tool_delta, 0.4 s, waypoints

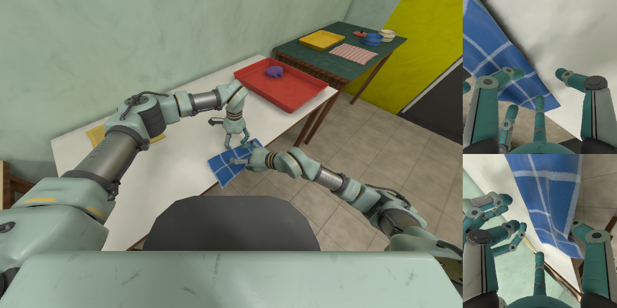R 39 537 363, -63 60 49, -29 40 -87, 73, tips 0 -45 147, 38 22 146, -39 22 146. L 10 539 453, 0 100 0, -49 0 87, 59, tips 0 37 146, 33 -19 146, -33 -19 146. Base. Head 0 54. Camera 587, 0 82 58, 100 0 0

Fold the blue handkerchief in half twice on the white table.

R504503500500501500491t500505500i496498500m504498500 L497485521500500500491t500496500i496502500m504502500 B500500500
